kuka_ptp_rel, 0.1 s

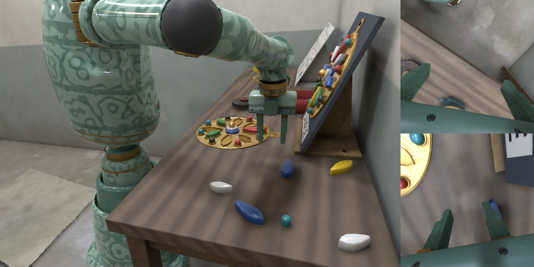R joints 98 54 -107 106 -121 85 -38, 474 -275 66, 0 0 -100, 92 -39 0, 46. L joints 113 85 -93 132 137 -118 87, 353 359 221, 1 0 -100, 0 100 0, 110. Torso joints 284. Base. Camera 281 -929 388, 1 91 -41, 100 -5 -8

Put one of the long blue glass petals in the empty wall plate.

R: PTP_REL {A1 -0.24, A2 1.30, A3 -0.06, A4 -2.12, A5 1.12, A6 -0.78, A7 -3.84}
